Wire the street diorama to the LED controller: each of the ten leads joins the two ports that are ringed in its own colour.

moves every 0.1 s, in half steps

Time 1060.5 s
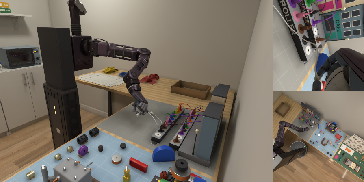C521 R506599433474584452588500452002t514530590i515550592m505538553r491536547l482535543e512542525

R508456496508510496500
R504478498504504498500
hold
hold
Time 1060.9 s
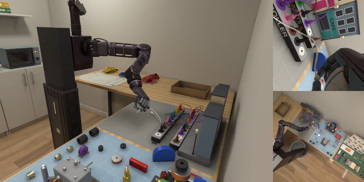C521 R507595433473585455586500449002t514530590i515550592m505538553r491536547l482535543e512535523

hold
hold
R500498502
R502498500502502498500
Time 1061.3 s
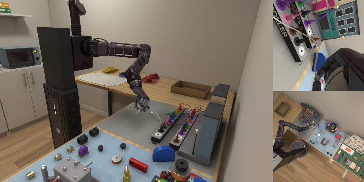C521 R507595433473585455586500449002t514530590i515550592m505538553r491536547l482535543e512535523

R506496498504506498500e500502498
R510494494506510496500e500506498
R514494494506512494500e500504498
R518494493508516492500e500498494
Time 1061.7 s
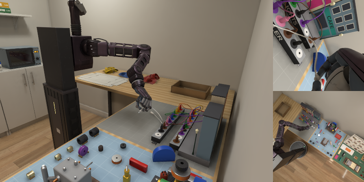C521 R509594432473588460583500444002t514530590i515550592m505538553r491536547l482535543e512536523

R520492491512518492500e500498490
R524490489514522488500e499506484
R528490489514524486500e499508482
R532490489517528483500e499506478
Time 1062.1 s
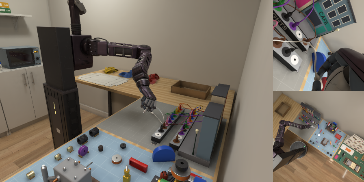C521 R516593429475594475572500430002t514530590i515550592m505538553r491536547l482535543e512536520

R536488489519532479500e499508478
R538488487519536475500e497512476
R542488487521540469500e495522474
R546490487521544461500e495528474
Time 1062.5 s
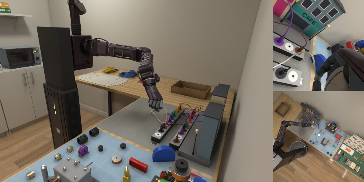C521 R525590427491599494550499413002t514530590i515550592m505538553r491536547l482535543e512539515

R548492488519548455500e495532478
R548492490518552451500e493542484
R548494490514552446500e488556492
R546500489510552444500e484568499
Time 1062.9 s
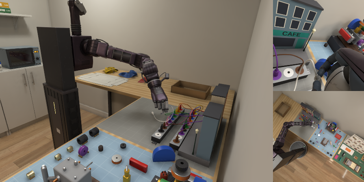C521 R536589425522598503519498402002t514530590i515550592m505538553r491536547l482535543e510548513

R540504489504548448500t502507496i502492495r500501500e482568505
R534506491499544454500t502509496i502491495e482562507
R528508491497540460500t502507497i502492496m500500499e478562507
R522510493495536466500t501509496i501491495e476558505
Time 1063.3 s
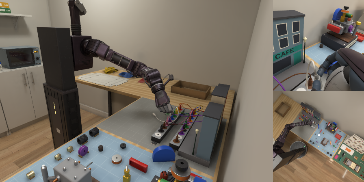C521 R545591422552585491486498401002t515530590i516550592m505538553r492536547l482535543e506561514

R516510493493532472500t501507497i500493496e478550503
R512510492493526476500e480542499
R510508494495520480500e482534495
R506506496494516486500e484524494
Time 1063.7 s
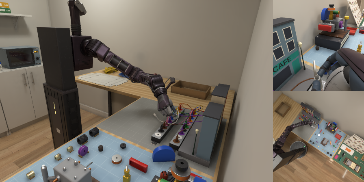C521 R548593420563574476467498406002t515529590i515550592m505538552r492536547l482535543e502571514

R504504496494514490500e486520494
R502504498496510492500
R500504500498506494500
R498500500e496504494
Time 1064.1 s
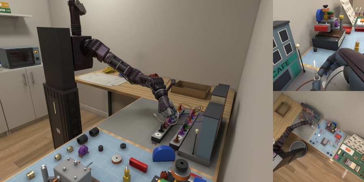C521 R549594418566569469459498409002t515529590i515550592m505538552r492536547l482535543e500573514

hold
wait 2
R500498502
hold
R506510498
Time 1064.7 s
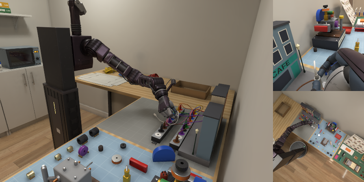C521 R549594418566569469459498409002t515529590i515550592m505538552r492536547l482535543e499574514

R512524492
R518542489
R520558489
R516558493
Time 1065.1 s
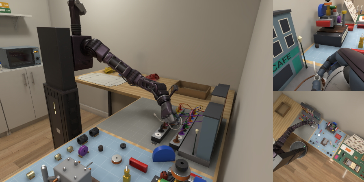C521 R553601416566569469459498409002t515529590i515550592m505538552r492536547l482535543e498574509

R508548496t501508496i502492496
R502534500
R500520502t501507496i501493496
R500508502t501507497
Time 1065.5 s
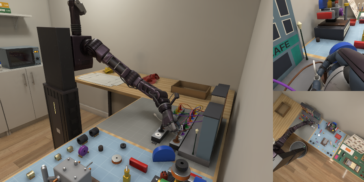C521 R555611415566569469459498409002t515530590i516550592m505538552r492536547l482535543e496575506

hold
R498500502
hold
hold
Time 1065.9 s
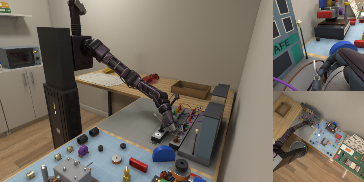C521 R555611415566569469459498409002t515529590i515550592m505538552r492536547l482535543e496576506

R498500502500502496500
R498502502498502492500
R496504504498502492500
R496504504498502494500
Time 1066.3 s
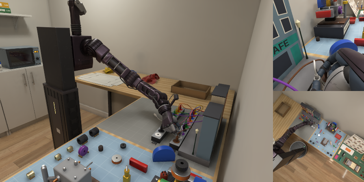C521 R555612415568566468458499409002t515529590i515550592m505538552r492536547l482535543e496576506

hold
R498500502
hold
hold
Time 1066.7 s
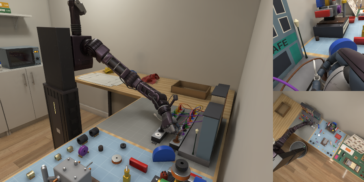C521 R555613415569565467458499409002t515529590i515550592m505538552r492536547l482535543e496577506

hold
hold
hold
R496496502
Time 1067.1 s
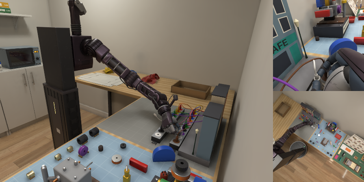C521 R555613415569565467458499409002t515529590i515550592m505538552r492536547l482535543e496577506

hold
hold
hold
hold
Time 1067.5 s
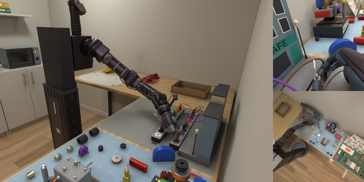C521 R555612415569565467458499409002t515529590i515550592m505538552r492536547l482535543e496577507

R500498502
hold
R500500500
R498504500
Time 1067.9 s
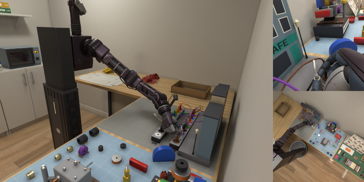C521 R555612415569565467458499409002t515529590i515550592m505538552r492536547l482535543e496577506

R498504502
R498504504
hold
R498504504t500508496
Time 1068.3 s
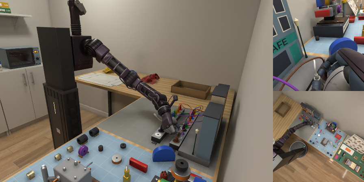C521 R555613415569565467458499409002t515529591i515550592m505538552r492536547l482535543e495577506

Rt500509495i502492496
Rt500511494i502491495
Rt500512494i502489494
Rt501513493i502488493
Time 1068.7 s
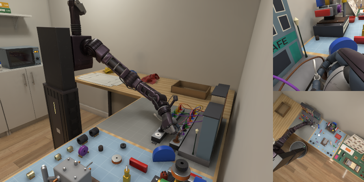C521 R555613415569565467458499409002t515530590i515550592m505538552r492536547l482535543e495577506

Rt501514492i502487492
Ri503487492
hold
hold
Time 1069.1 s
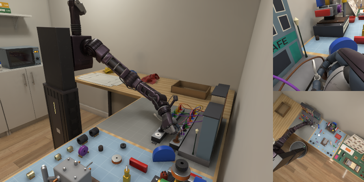C521 R555613415569565467458499409002t515530590i515550592m505538552r492536547l482535543e495577506

hold
R500500502
R500498502
hold
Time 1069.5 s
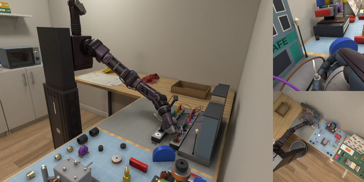C521 R555613415569565467458499409002t515530590i515550592m505538552r492536547l482535543e495577506

R498498502
Rt501510495i502490495
R498500502t500507497i501494497l500501500
hold
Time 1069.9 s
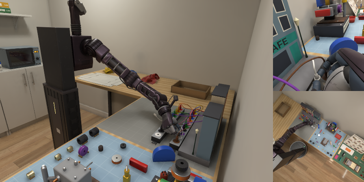C521 R555613415569565467458499409002t515530590i515550592m505538552r492536547l482535543e495577506

Ri501493496
Rt501509495i502492495
Rt501510495i502490495
Rt501513493i502489494
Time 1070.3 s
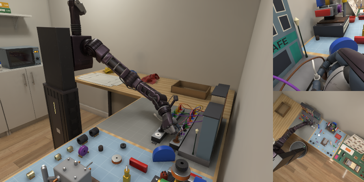C521 R555613415569565467458499409002t515530590i516550592m505538552r492537547l481536543e495577506

Rt501514492i502487493
R496502504i503487492
hold
R496502506
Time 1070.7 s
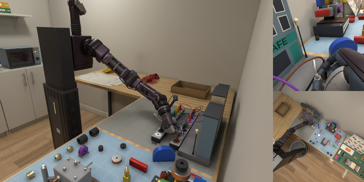C521 R555613415569565467458499409002t515530590i515550592m505538552r492537547l481536543e495577506

R496504506
hold
hold
hold
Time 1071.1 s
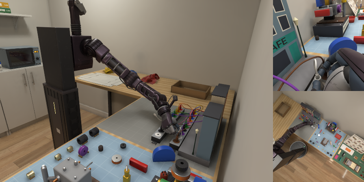C521 R555614416569565467458499409002t515530590i515550592m505538552r492537547l481536543e495577506

hold
hold
hold
R498502506t501516491i503486491
Ri503485490
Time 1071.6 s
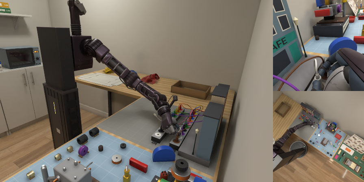C521 R555614416569565467458499409002t515530590i515550592m505538552r492537547l481536543e495577506

Rt502517490
R496502502
R498502502
R500502504
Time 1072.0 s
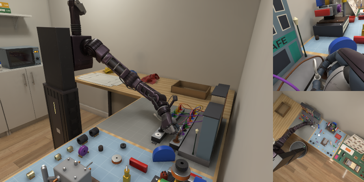C521 R555614416569565468458499409001t515530590i516550592m505538552r492537547l481536543e495577506

R500504504
R498504502
R498504502
R500504504
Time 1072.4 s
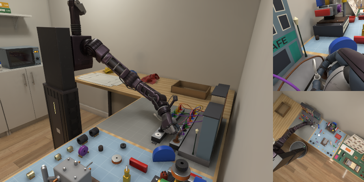C521 R555614416569565468458499409001t515530590i516550592m505538552r492537547l481536543e495577506

hold
hold
R498506504500500502500
R498508504502500504500
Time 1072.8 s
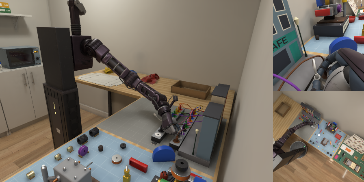C521 R555614416569565467458499409001t515530590i516550592m505538552r492537547l481536543e495577506

R500510504502498504500
R500510504502498504500
hold
hold
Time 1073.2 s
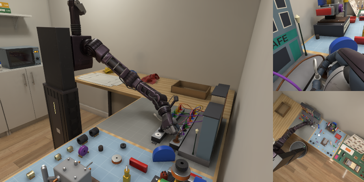C521 R555614416567567469459499409001t516530590i516550592m505538552r492537547l481536543e495577505

R500508504504498504500
R500510504504496506500
R500510504504496508500
R500508502502496508500
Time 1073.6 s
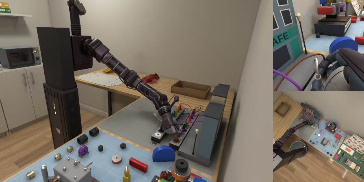C521 R555615416565570471460499408001t516530590i516550592m505538552r492537547l481536543e495576504

R500506502
hold
hold
R500506500
hold
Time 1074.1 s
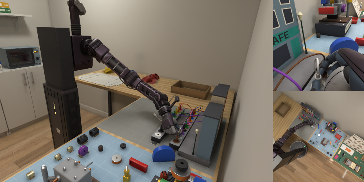C521 R555615416564572472461498408001t516530590i516550592m505538552r492537547l481536543e495576504

hold
R500504500t500513493i501488493
R498502498502498500500t500504498i500496498
R498500498t500499500i500501500
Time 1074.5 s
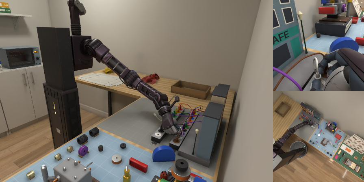C521 R555615416564572472462498408001t516530590i519549592m505538552r492537547l481536543e495576504

R498496498t500497500i498504500
R498494498t500497500
R496490498502498502500
R496486498504494510500i499504501
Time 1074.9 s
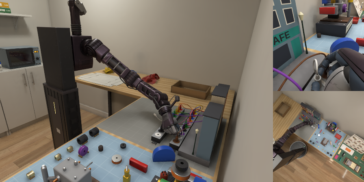C521 R555615416564572473462498407005t515526590i517550591m505538552r492537547l481536543e496576504

R498484498507490520500
R498484498511488528500i499503501
R498486498513486532500
R498488498513486532500i499503500m500499504r500498502l501498502
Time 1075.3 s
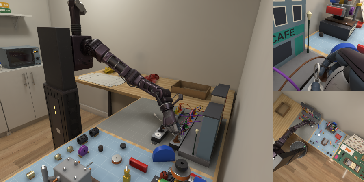C521 R554613415553583482469499405007t515526590i516553592m505538552r492537547l481536543e497570500

R498490500511486532500i498503500m500499505r500499503l501497503
R498492500507488524500t499499500i498502500m500500505r500499504l500499503
R496494502503492516500m500500505r500499503l500499502
R496496502502496508500m500500505r500498503l500500502
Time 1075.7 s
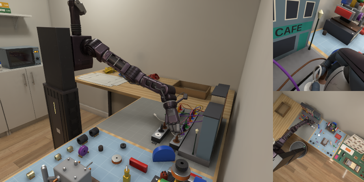C521 R554611415535593492478500402008t515525590i514555592m505537558r492535551l482533546e498565493

R498496502i499500500r500498503
hold
Rm500500501r500500502l500500501
Rt500504500i500495500r500501502l501500503
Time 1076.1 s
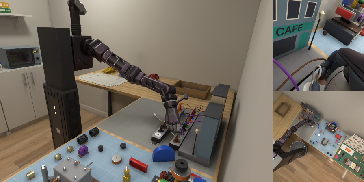C521 R554611415534594493479500402008t515525590i514555592m505537562r492533554l482533548e498564493

R500498504
R502498506i501495500
Ri501495500
Ri501495500
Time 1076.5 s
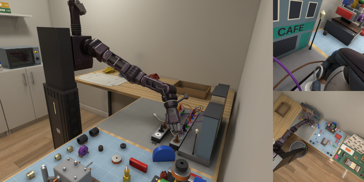C521 R554611416534594493479500402001t515529590i516548592m505536562r492534556l482533550e498564493

R498500504t500502501i501495500
Rt500503500i500495499
Rt500504500i500495499
Rt500502499i500497499
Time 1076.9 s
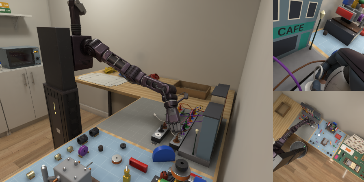C521 R554611416534594493479500402000t514530591i516545593m506536562r492534556l482533550e498564493

Rt500505497i501494496m500500498r500500498l500500498
Rt501509495i502491494m500500497
R498502502r500500497
R498506502m500500497l500500498
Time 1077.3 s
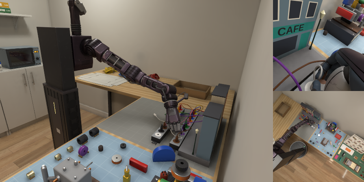C521 R554611416534594493479500402000t515530591i516545592m506537559r492534553l482533548e498564493

R498514502r500500498
R498522502m500500497r500500498l501500498
R500528502
R500530504m500500497r500500498l500501498
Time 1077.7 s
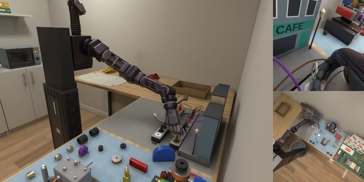C521 R554613415534594492479499402000t515530589i516545591m506537556r492534551l483533546e497564491

hold
Rt500508498i501492497m500500498r500500498l500500498
R502512504m500501498r500500498l500500498
Rr500501498
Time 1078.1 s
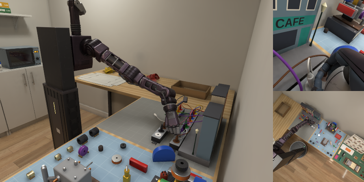C521 R554615415534594492479499402000t515533589i516542590m506537553r492534549l482534544e496565490

Ri501494498l500501499
hold
Rt501506497i501494497r500501499
Rt501508497i501494496
